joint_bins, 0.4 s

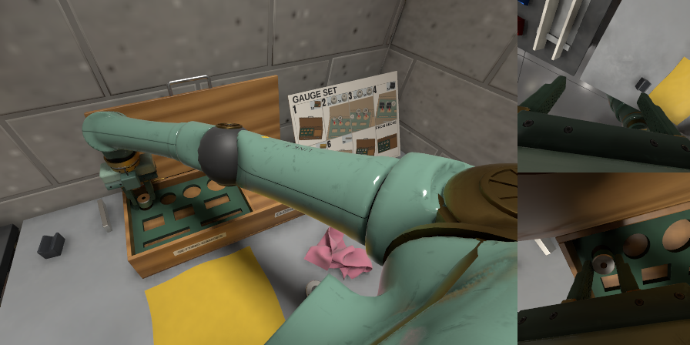R joints 77 -1 -71 27 96 -99 76, 617 -105 108, 0 1 -100, -33 -94 -1, 33. L joints 78 66 -62 123 139 -131 104, 378 301 280, -1 0 -100, 0 -100 0, 110. Torso joints 390. Base. Head -42 45. Camera 110 -54 609, 52 -47 -71, -67 -74 0

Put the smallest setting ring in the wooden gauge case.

129 123 128 118 127 131 122 1 128 128 128 128 128 128 127 255 128 128 128 128 128 128
